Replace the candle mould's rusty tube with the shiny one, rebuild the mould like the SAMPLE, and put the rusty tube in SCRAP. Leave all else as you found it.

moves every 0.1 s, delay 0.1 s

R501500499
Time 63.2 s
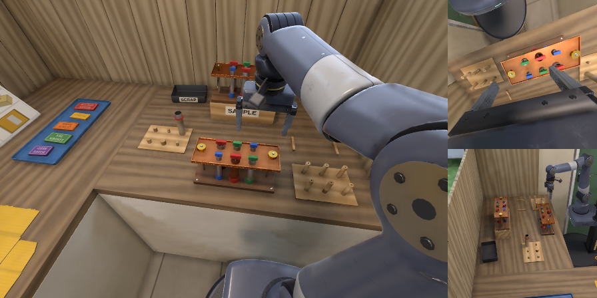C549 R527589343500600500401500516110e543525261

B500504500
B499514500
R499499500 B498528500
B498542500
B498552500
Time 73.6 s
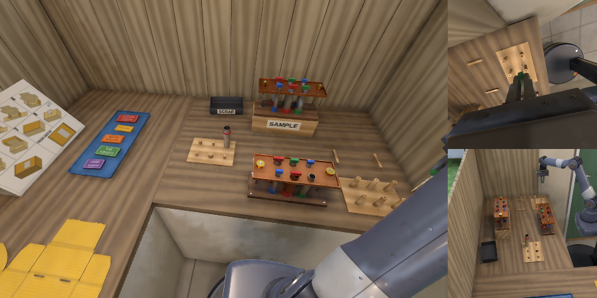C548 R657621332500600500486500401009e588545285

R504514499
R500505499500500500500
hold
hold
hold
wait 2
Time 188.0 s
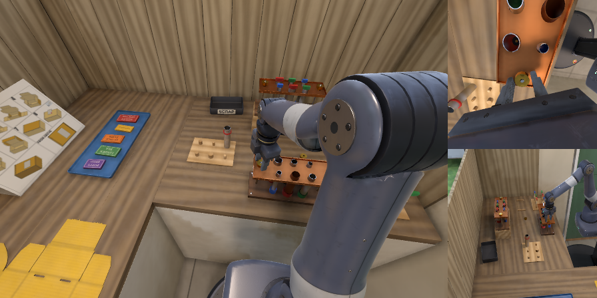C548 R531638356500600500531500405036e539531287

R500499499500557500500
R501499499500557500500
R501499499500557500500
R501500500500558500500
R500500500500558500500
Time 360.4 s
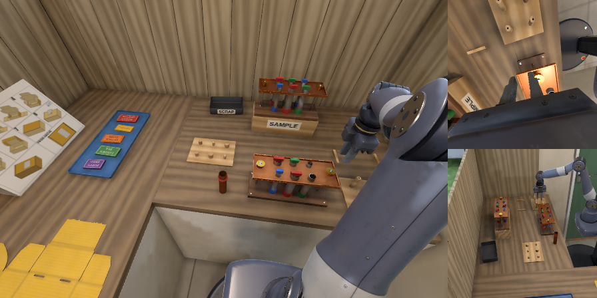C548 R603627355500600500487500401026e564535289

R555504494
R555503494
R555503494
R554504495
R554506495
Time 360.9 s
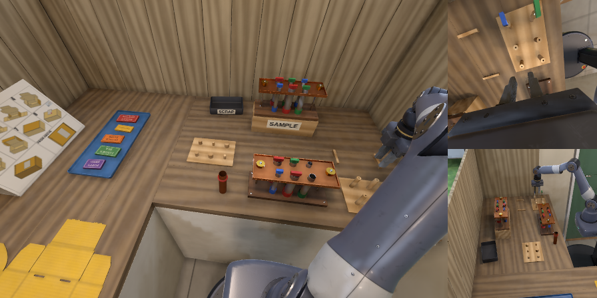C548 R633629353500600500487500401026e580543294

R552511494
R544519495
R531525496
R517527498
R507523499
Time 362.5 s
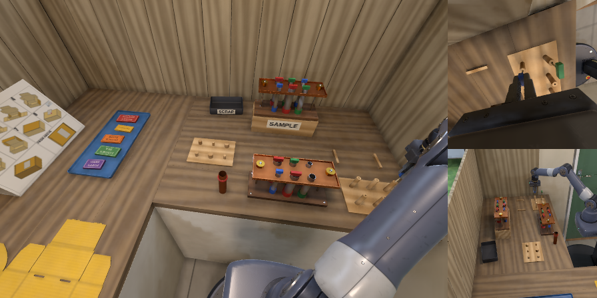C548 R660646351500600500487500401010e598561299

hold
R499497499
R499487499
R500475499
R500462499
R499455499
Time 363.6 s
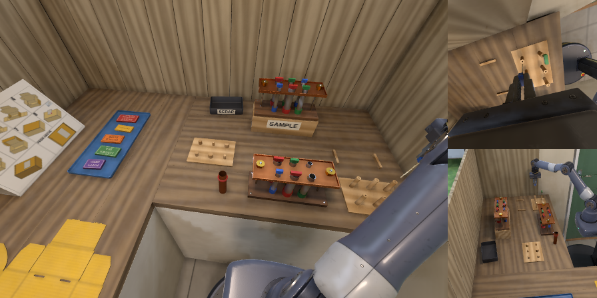C548 R660624351500600500487500401009e595556297

R499500499
R499498499
R499487499
R498474499
R494461500
R488454500
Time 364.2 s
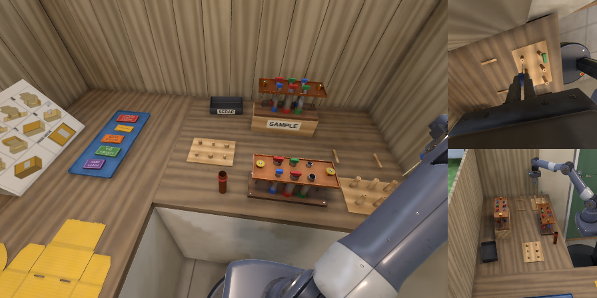C548 R662620350500600500486500401009e596558297

R476456501
R464466502
R454478503
R449489504
R446495504
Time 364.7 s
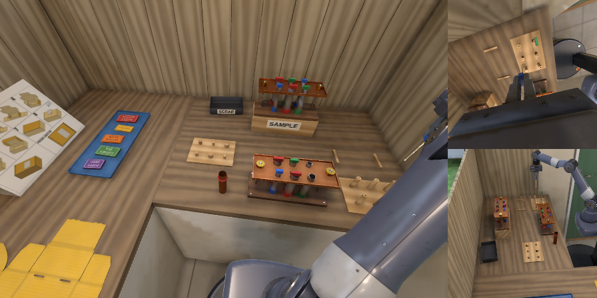C548 R645599352501600500487500401009e584545293

R447498504
R446499504
R447499504
R446499504
R446499504
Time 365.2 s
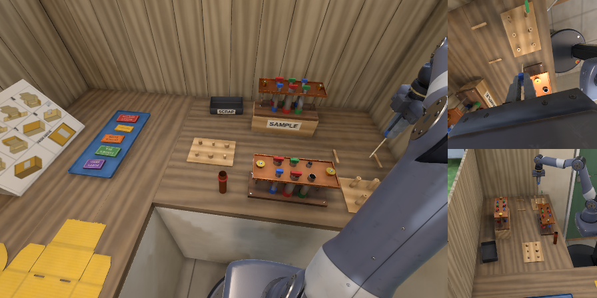C548 R616598354501600500487500401009e566534286

R447499504
R447500504
R449504504
R452510503
R462518502
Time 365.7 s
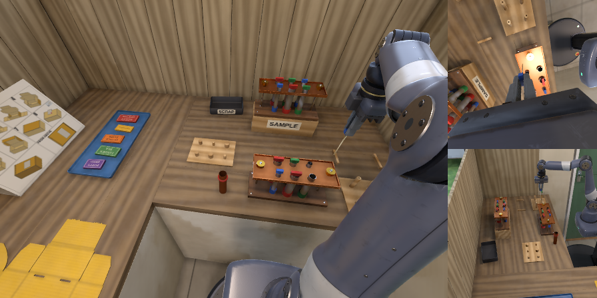C548 R588599356501600500487500401009e554529280

R474526502
R487537501
R496546500
R500549500
R500546500
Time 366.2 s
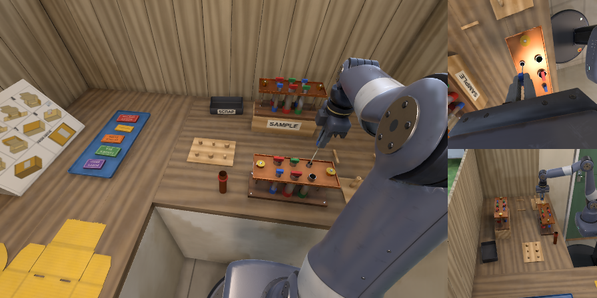C548 R576613357500600500487500401009e551529282

R499539499
R499529499
R500521499
R500513499
R500506499
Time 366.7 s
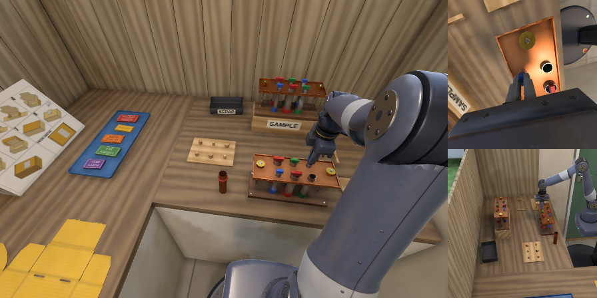C548 R575634357500600500487500401009e553532289

hold
hold
R500500500500500500517
hold
hold
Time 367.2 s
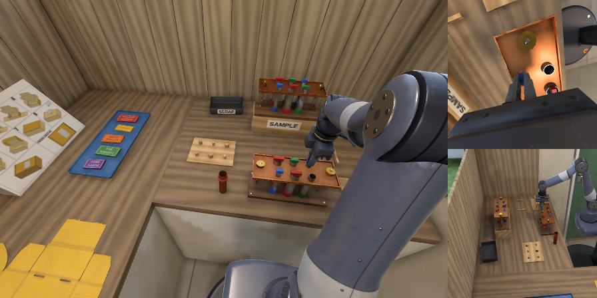C548 R575637357500600500487500401014e554533290

hold
R500497499
R500487499
R502477499
R510475496
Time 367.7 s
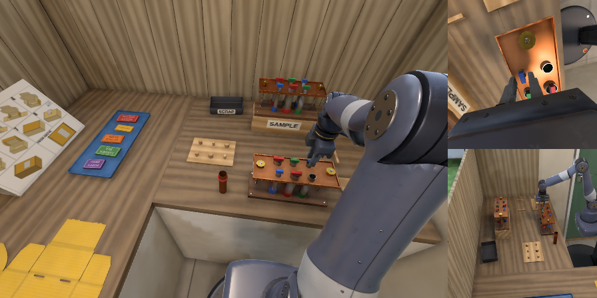C548 R575635357500600500487500401026e553532289

R520480493
R535487489
R547495484
R552500483
R552502483
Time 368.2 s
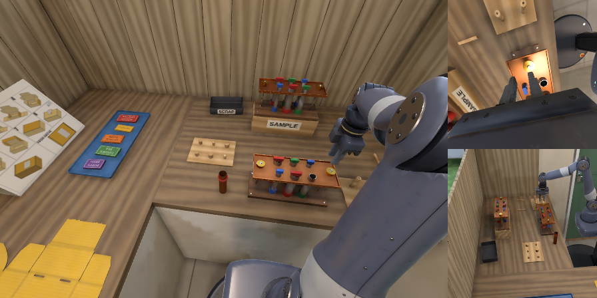C548 R592626352500600500487500401026e557531284

R553504482500500500500
R553504482
R553504483
R553504483
R552504483
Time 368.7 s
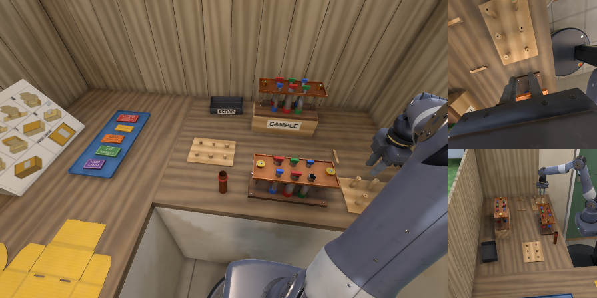C548 R618628344499600500487500401026e569534285

R551504483
R553506482
R552509483
R546516485
R537524488
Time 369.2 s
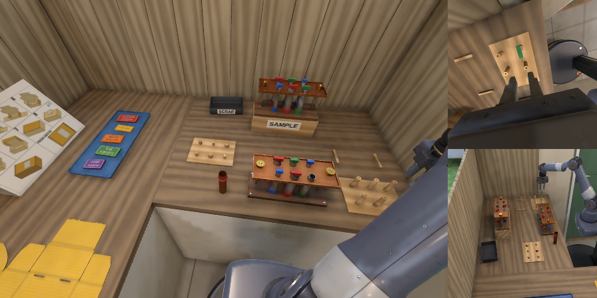C548 R649632335499600500487500401026e585542287

R522527492
R510526496
R502520499
R500516500
R499508500
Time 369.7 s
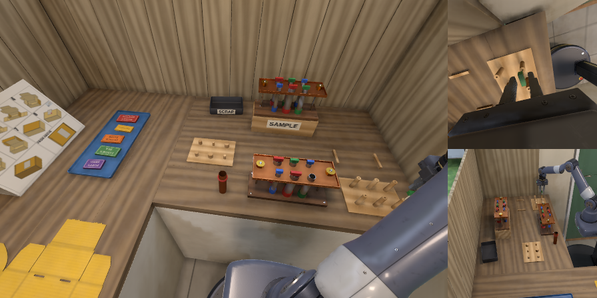C548 R659646332500600500486500401026e596552289

hold
hold
hold
R499499499500500500481
hold
hold
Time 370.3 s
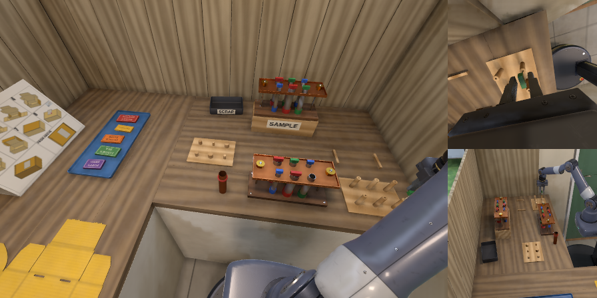C548 R657646332500600500487500401021e595551289

hold
R500498500
R500487500
R500475499
R499461499
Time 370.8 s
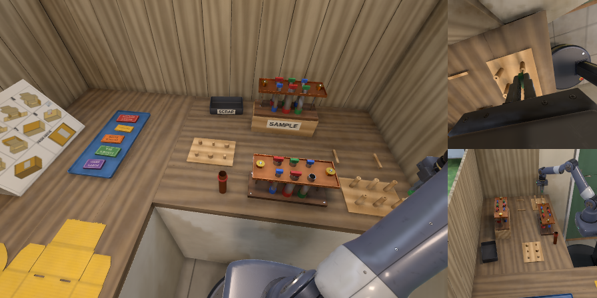C548 R659648332500600500486500401009e596552289

R499455499
R499461500
R500471500
R500486500
R500495499
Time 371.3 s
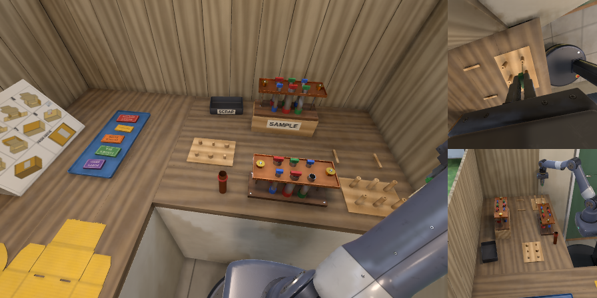C548 R658625332500600500487500401009e590545286

hold
hold
R499487500
R498473500
R494460500
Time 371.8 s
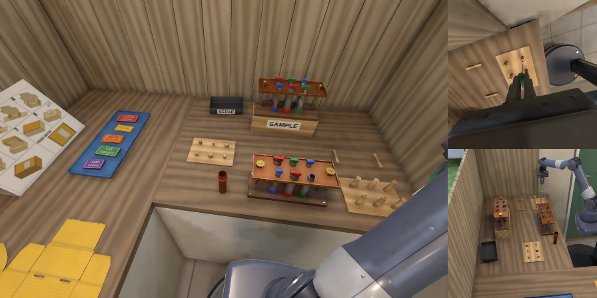C548 R659622332500600500486500401009e591547286

R488455501
R476457503
R464464504
R455478505
R451489506
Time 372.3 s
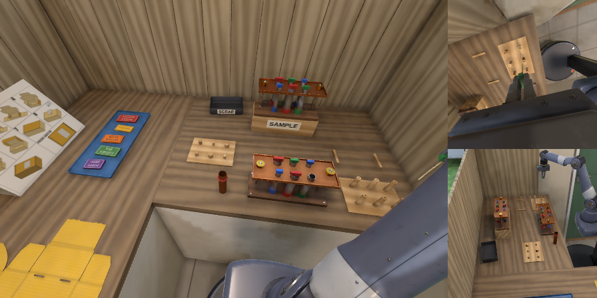C548 R645599334500600500487500401009e580538282

R448496507
R447498507
R447499507
R448499507
R447499508
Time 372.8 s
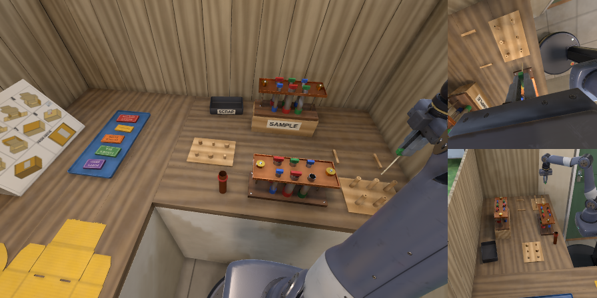C548 R617598337500600500487500401009e563530276

R447500507
R447500507
R447500507
R448504507
R451509507
